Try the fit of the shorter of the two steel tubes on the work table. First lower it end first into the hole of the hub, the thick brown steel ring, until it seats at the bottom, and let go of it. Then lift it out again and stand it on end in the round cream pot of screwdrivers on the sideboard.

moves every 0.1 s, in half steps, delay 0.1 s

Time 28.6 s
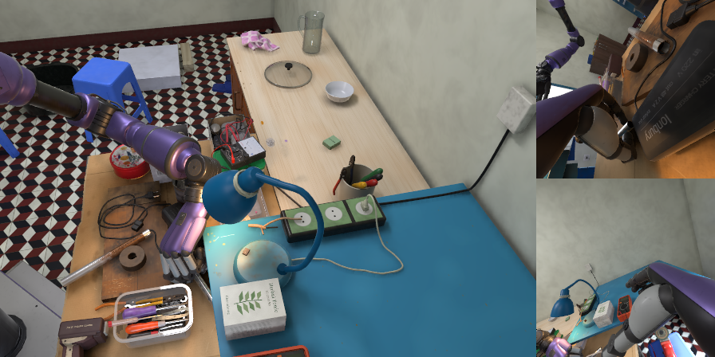C547 R426677283529545584596483476168t526481716i537682718m507683719r478684713l451681680e258690208 L450781408533585460568508573008t528443695i532394698m510424630r483429616l463432604e357721528

Lt501498501i499505500m501499501
Lt501497501i499505500
Lt501501500i499501499
Lt502499499i500502498m500500499r500500499l500500499
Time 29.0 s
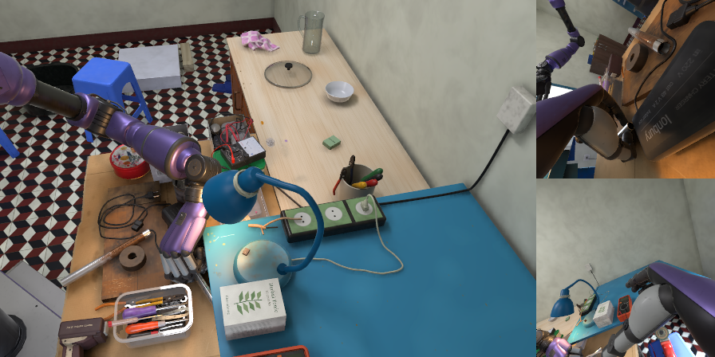C547 R426677283529545584596483476168t526481716i537682718m507683719r478684713l451681680e258690208 L450781408533585460568508573005t528442696i531397699m511424630r483429616l463432604e357721528

Lt502497498i501505497m500500495r500500495l501499496
L498502502t502494499i501507498m500501494l501499495
Lm500500494r499500495l501499496
Lt502494499m500500494r499500495l501499496
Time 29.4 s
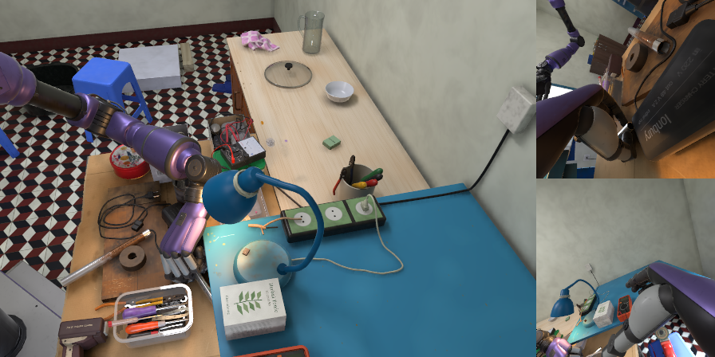C547 R426677283529545584596483476168t526481716i537682718m507683719r478684713l451681680e258690208 L450781407533585460568508573004t528441695i531398698m511424624r483429610l463431599e357721528

Lt502493499i501506498m500500494r500499495l501499496
Lm500500495r500499495l501499496
Lm500500495r500499495l500499496
Lt502495498m500500495r500499495l500499496
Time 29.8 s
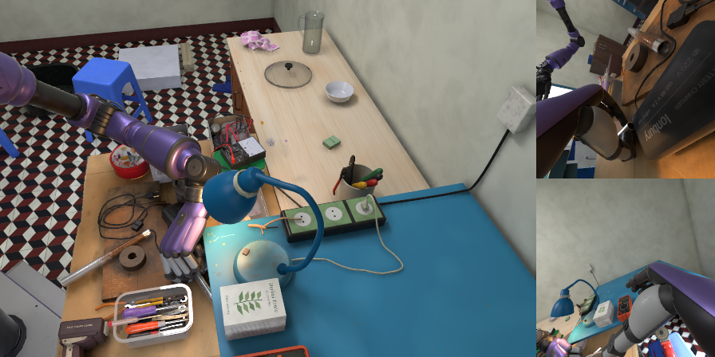C547 R426677283529545584596483476168t526481716i537682718m507683719r478684713l451681680e258690208 L450781408533585460568508573004t528441695i531398698m511424616r483429604l463429594e357721528

L494498503498502500500t502495499m500499495r499499495l500499496
L489490505496504497500t502496499i501505498m500499496r499498496l500499497
L487480508495506495500t501496499m500498497l500499498
L485474510493508493500t500498499i500503499m500498499r500497499
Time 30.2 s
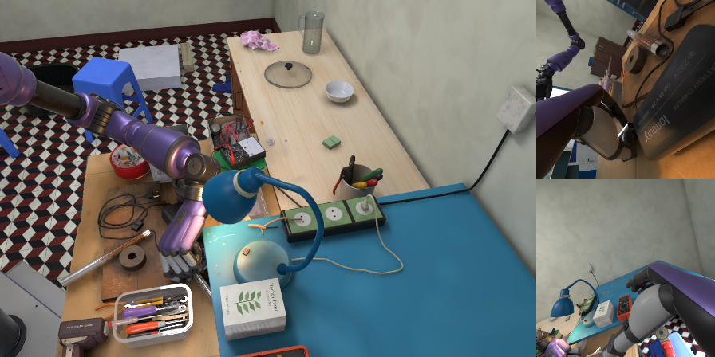C547 R426677283529545584596483476168t526481716i537682718m507683719r478684713l451681680e258690208 L448779408534584457570509571004t529441696i531399698m511423611r482427599l462427590e355721529

L482472512493508493500i500502499m500500503r500499502l501501502
L483472510495506495500m500501505r500500503l501501503
L483472510494506497500t500496499i501504498l501501503
L483470510494506497500i500503499m500500501
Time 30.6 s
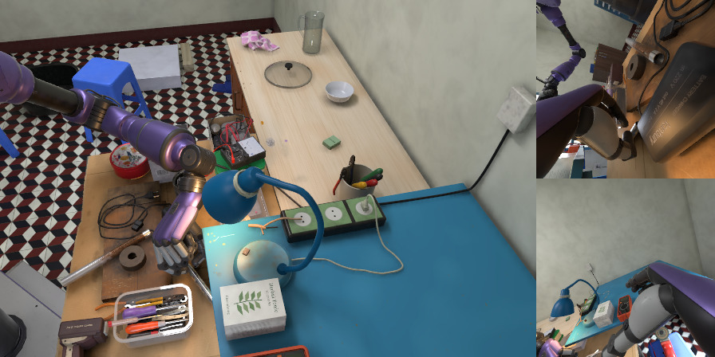C547 R426677283529545584596483476168t526481716i537682718m507683719r478684713l451681680e258690208 L445772410535579451574509567001t529439695i531401697m511423615r483427602l462428592e351719533

L485470510496506497500t500498500i500503499m500499499r500499499l501500500
L487476506496504497500t500497501i500503501m500501515r500503514l501503512
L492490503t500496501
L498500502t500496501i500503501
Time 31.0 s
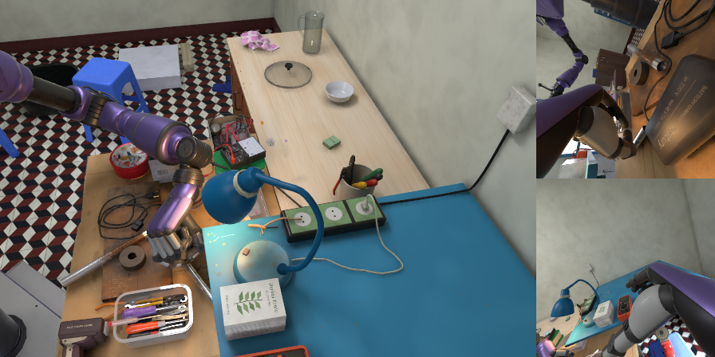C547 R426677283529545584596483476168t526481716i537682718m507683719r478684713l451681680e258690208 L442767411536577448576509565000t530435695i531403698m511425627r483430613l463431603e349718535

Lt500496500i501505500
L500500500t500506500i499492500
L503506496504500503500t500515500i498485499
L509512495507500505500i498485500
